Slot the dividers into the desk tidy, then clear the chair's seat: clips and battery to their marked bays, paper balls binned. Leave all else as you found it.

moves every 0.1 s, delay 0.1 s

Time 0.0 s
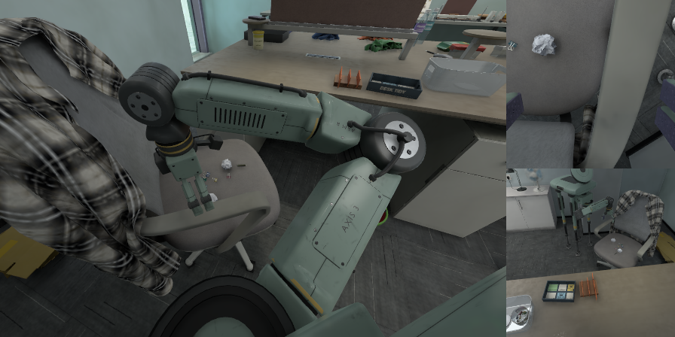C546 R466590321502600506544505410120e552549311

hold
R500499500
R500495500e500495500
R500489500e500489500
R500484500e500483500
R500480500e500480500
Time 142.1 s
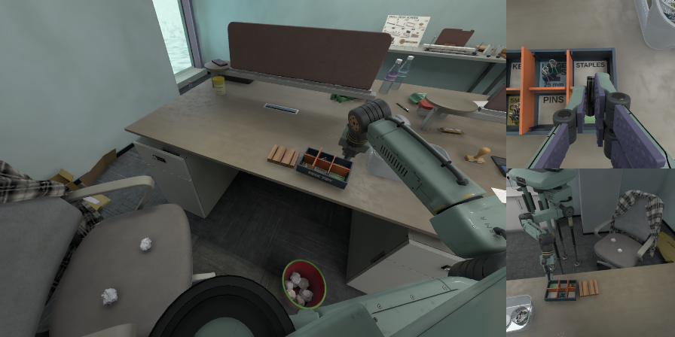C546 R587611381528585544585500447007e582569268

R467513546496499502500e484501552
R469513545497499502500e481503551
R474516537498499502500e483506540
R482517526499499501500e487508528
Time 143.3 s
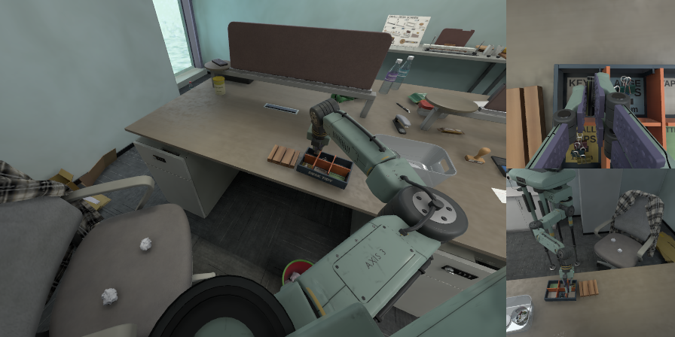C546 R570626405523589540586500449007e574575292

hold
hold
hold
R502503499
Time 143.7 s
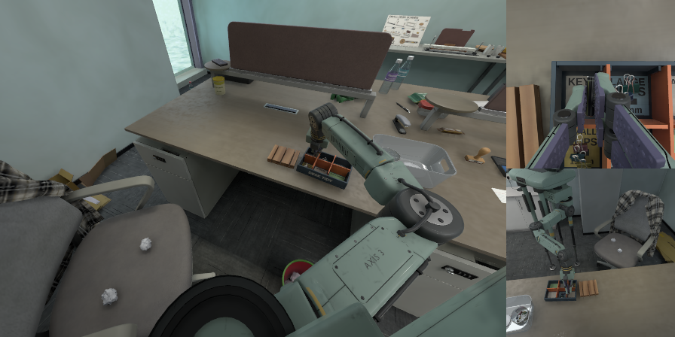C546 R570629405523589540586501449007e574576292

R502505499
hold
R502502499
hold
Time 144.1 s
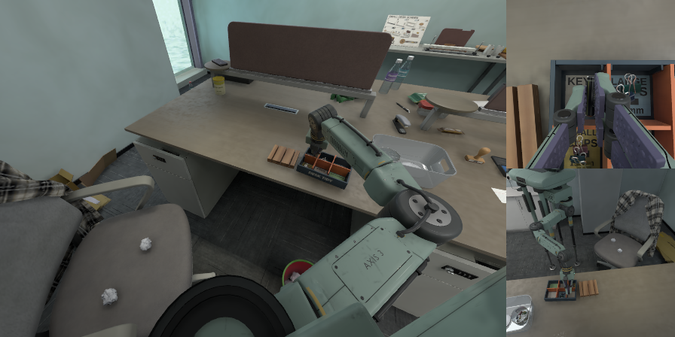C546 R570630405523589539586500449007e574577292

hold
R502503499
R502505499
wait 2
R502501499
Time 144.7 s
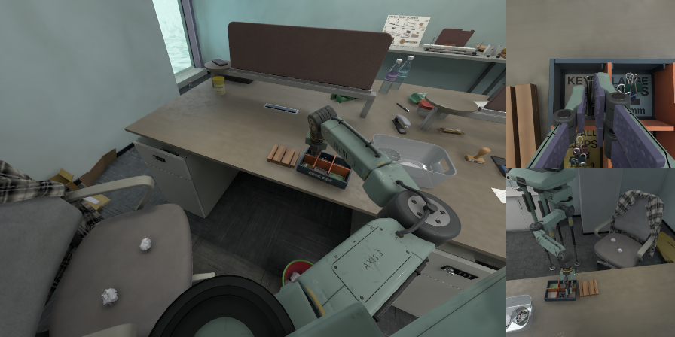C546 R570631405523589539586500449007e574577292

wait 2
R502503499
R502505499
R502505499
hold
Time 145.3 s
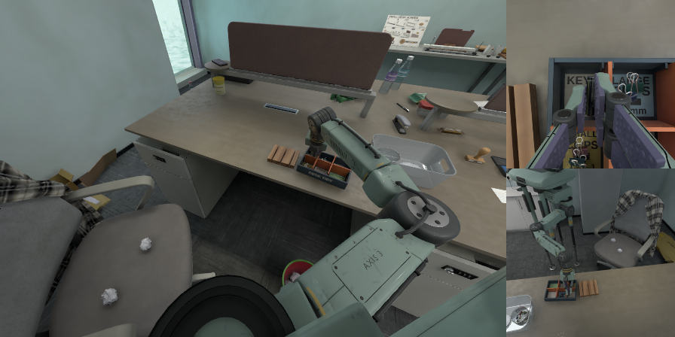C546 R570632405523589540586501449007e574578292

hold
R502491499
R501483499
R497483502
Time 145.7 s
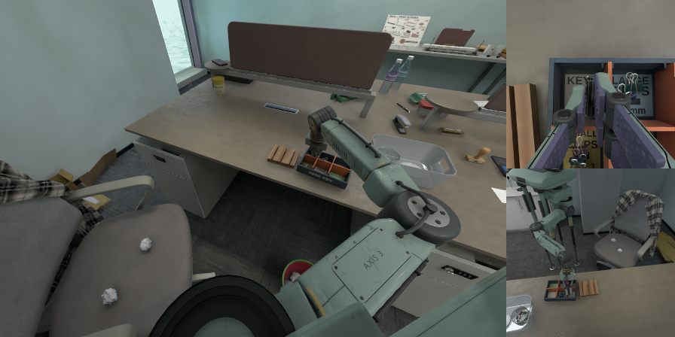C546 R570629404523589540586501449007e574577291

R492490505e496491506
hold
R497499502
hold
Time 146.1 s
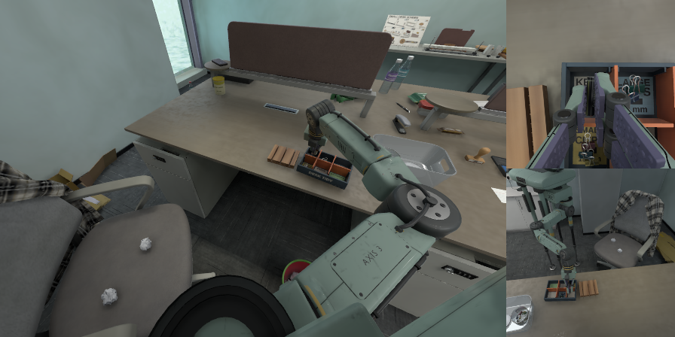C546 R568627406523589539586500449007e572574293

hold
R501496499498500501500
R504493498497500502500
R508494496
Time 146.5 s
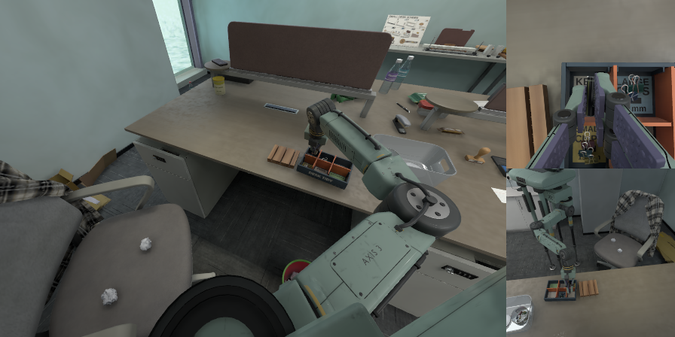C546 R569625406522590537586500449007e572573294

R512499493
R509504495499500500500
R503508498
R499510500
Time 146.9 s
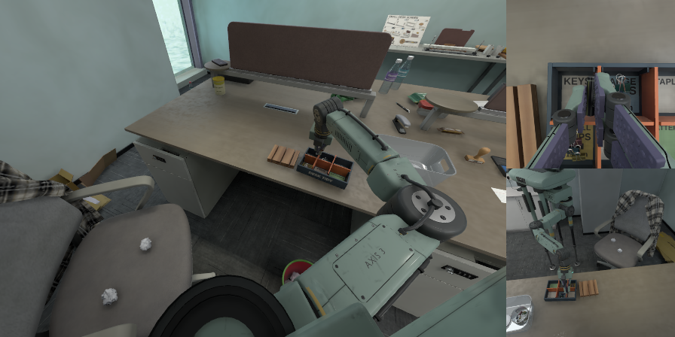C546 R572626404522591536586500449007e573574292

R500509500
R500506500
hold
hold
R500501500
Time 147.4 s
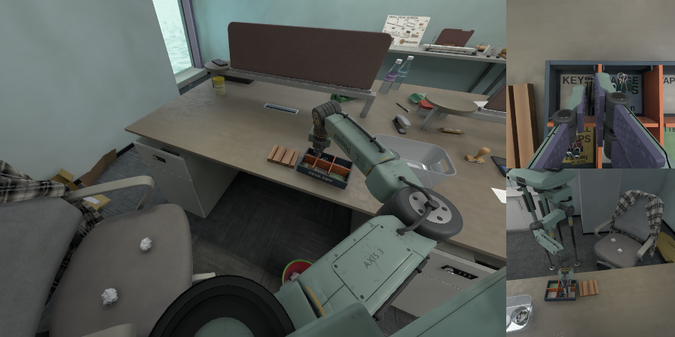C546 R572628404522591536586500449007e573575293

R499498501
R493498504
R487498508
R490499506
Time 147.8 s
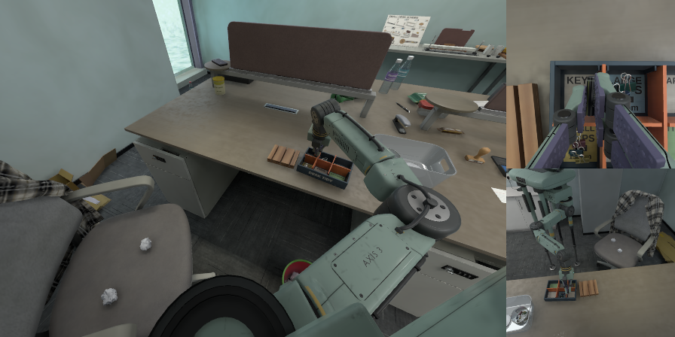C546 R569627405522591536586500449007e572575294

hold
hold
hold
R500496500
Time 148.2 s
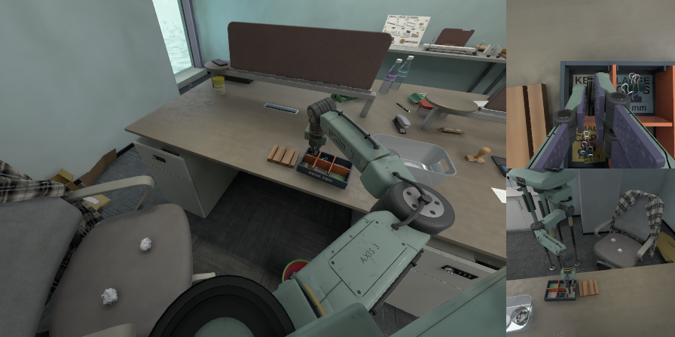C546 R568627406522591536586500449007e572575295

R500490500e500493499
R503484496e502489495
R507481491e504488492
R514485480499500501500
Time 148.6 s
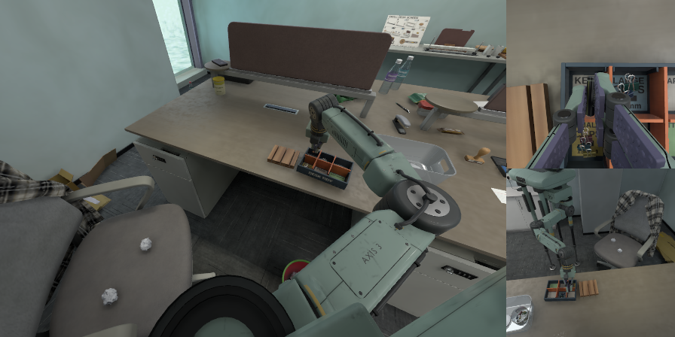C546 R570621404522591536586500449007e572571293

R520492470497500502500
R526498463497500502500
R529501460497499502500e516500463
R528502460496500502500e513499465
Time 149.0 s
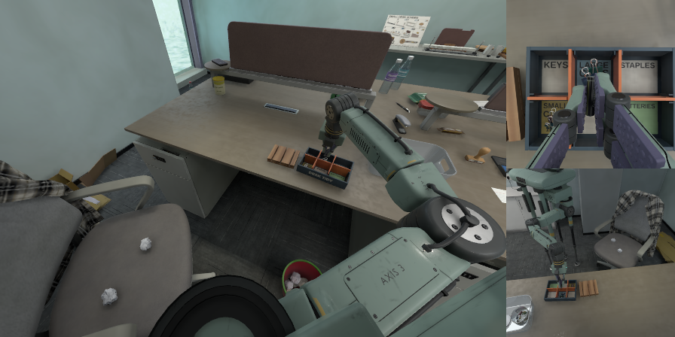C546 R580619390520592533586500449007e579571280

R526503462496500502500e510499469
R519503472
R513501482498500501500
R506500492
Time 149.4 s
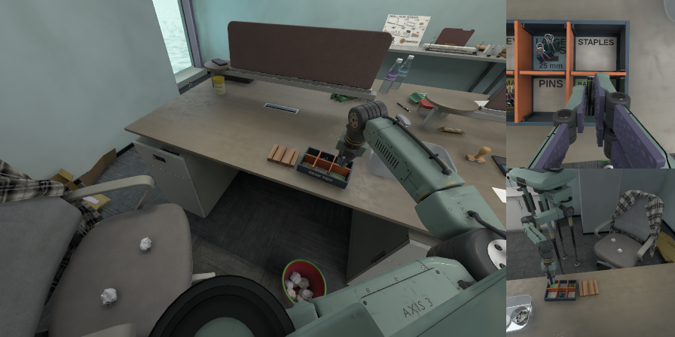C546 R588619377517594530586500449007e582571269

hold
hold
hold
R500503500499500501500
R499508500498500502500
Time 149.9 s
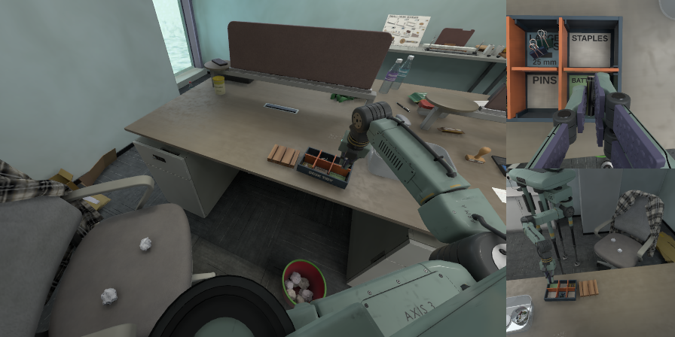C546 R589620377517594529586500449007e582571269

R499515500496501502500
R499520500496501502500
R500523500497500501500
R500523500
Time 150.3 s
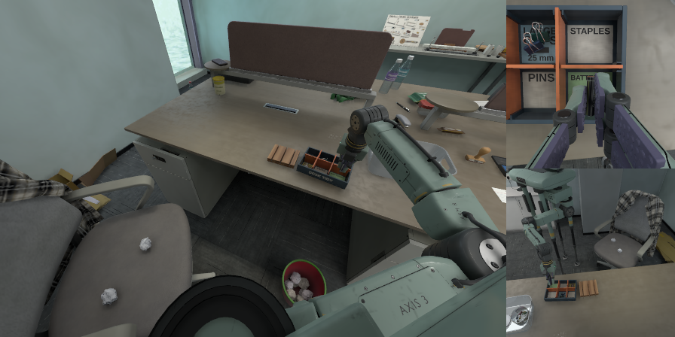C546 R588626377514596524586500448007e582574272

R500523500500500500500e501509500
R499520500e501508499
R500515500e500507500
R500511499e501505500
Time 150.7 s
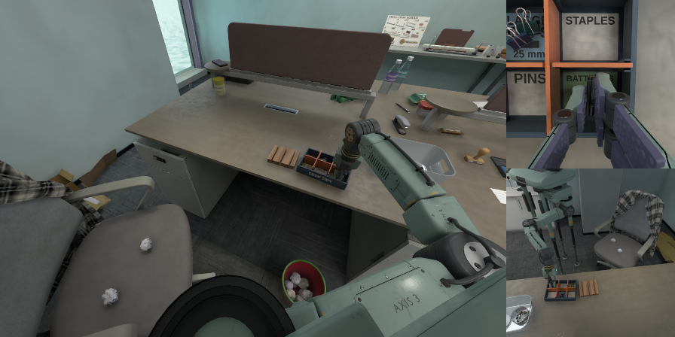C546 R588636377514596524586500448007e582579272

R500504500
hold
hold
hold
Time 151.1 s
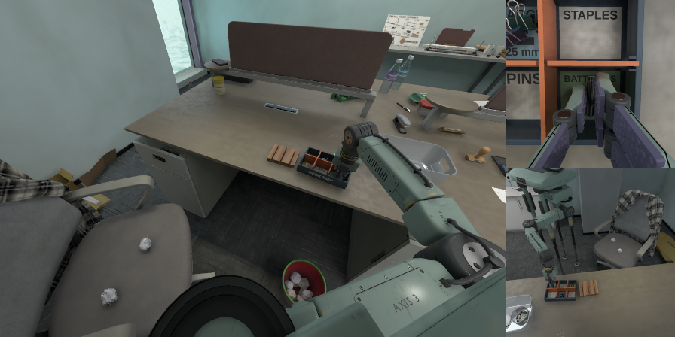C546 R588637377514596524586500448007e582578272

R500500500500500500513
hold
hold
hold
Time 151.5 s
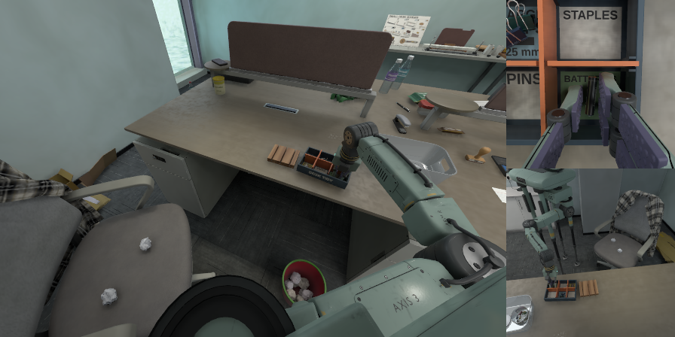C546 R588637377514596524586500448021e582578272

hold
hold
R500493500
R500485500
R501472500
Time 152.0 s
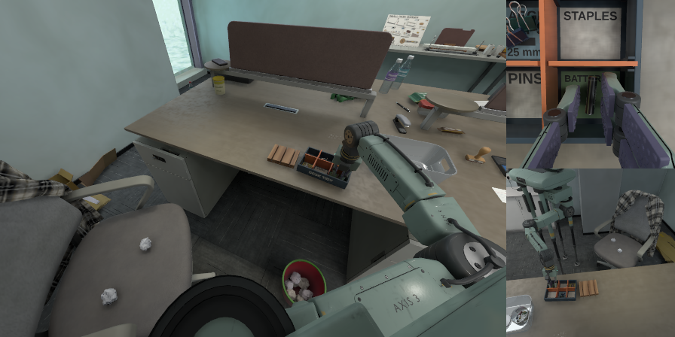C546 R588634377514596524586500448021e582577272

R500463500
R494460499500499500500e499479500
R485466497500497500500e499480498
R471477493501495500500e501488492
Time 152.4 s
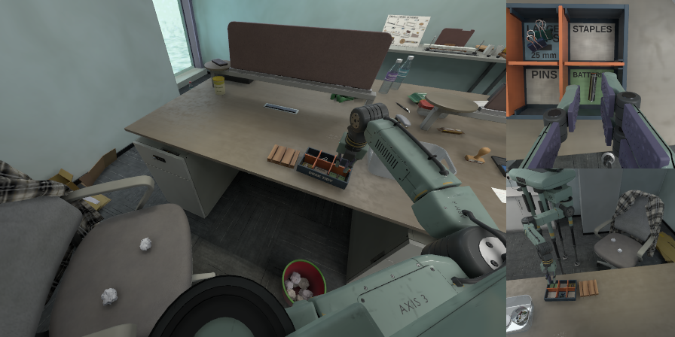C546 R584618376514596525587500451021e581570271

R458489490502493500540e502495490
R448495489503491500540e503498487
R444499488503490499540e502499491
R442500487503490499540e501500495
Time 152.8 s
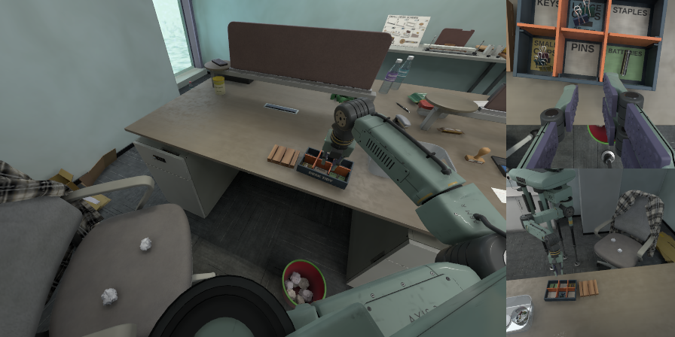C546 R565616372512595530592501461032e582568267

R443500487503490499540e501502497
R442499487503490499540e500500501
R442499488503490499535e499497505
R442500488503490499500e498496509
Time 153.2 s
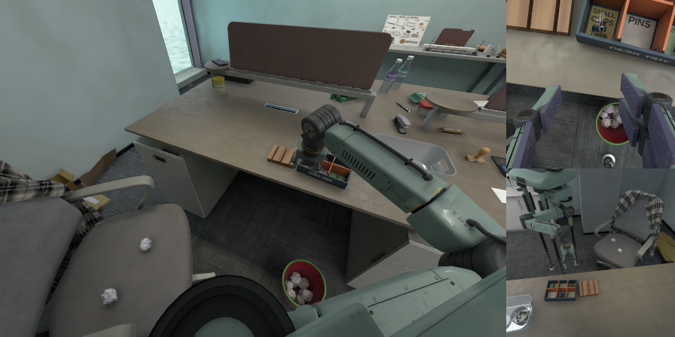C546 R541616366510593536597500474067e582568267

R444500488504490499500
R442499487504490499500
R443500488503490499500
R444503490503490499500e490496528
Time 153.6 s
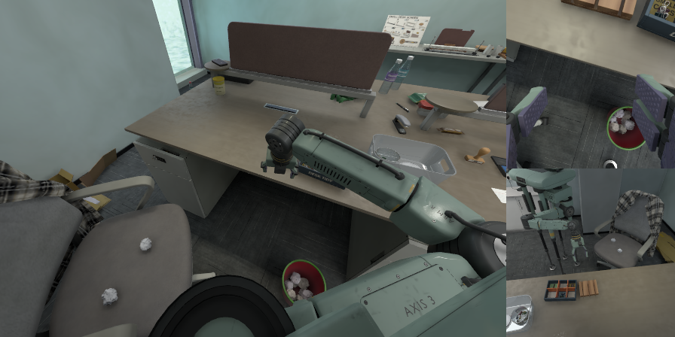C546 R514616360506590543599498490084e580567274

R445508492502489499500e488495531
R446516494501488499500
R447523495500488500500
R449525495500488501500
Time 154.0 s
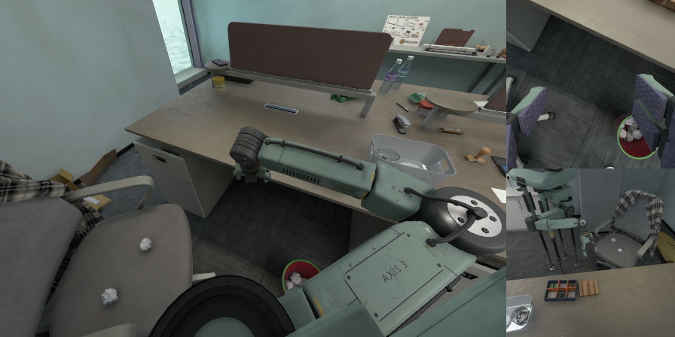C546 R495622358501589545600497504084e574567289

R448527493500487501500
R449527490500487501500
R450527488500487501500
R451527485500486501500
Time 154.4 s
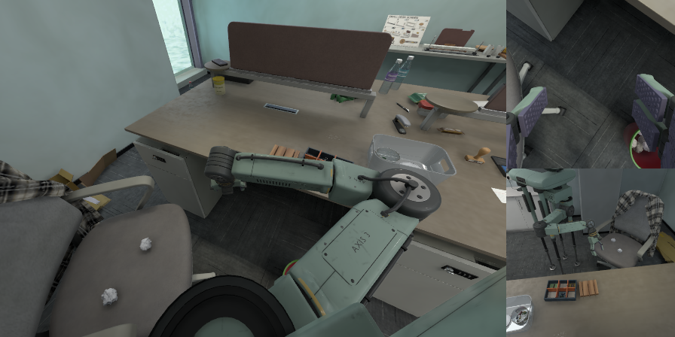C546 R473633354492589544597498523084e565574304

R452526484500487501500e474513530
R452526482499487501500
R452527481499487501500
R452526483500488501500
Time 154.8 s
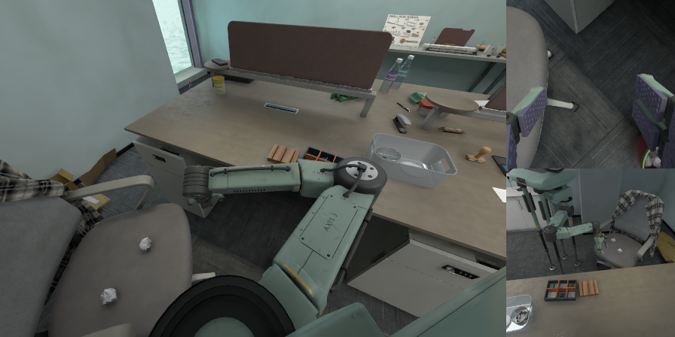C546 R450645346482590540590499543084e553579317

R451526485500489501500
R451526487500489500500
R451525488500489501500
R450525488500489501500
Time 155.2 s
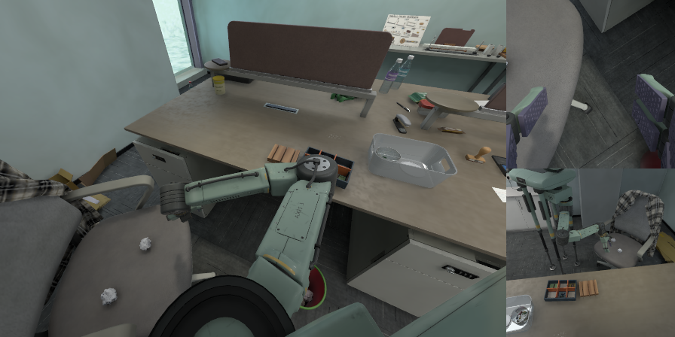C546 R431655341476589538583499556084e535587328

R450525488500490501500
R449526488500490501500
R449526489501489502500
R450526489501489502500
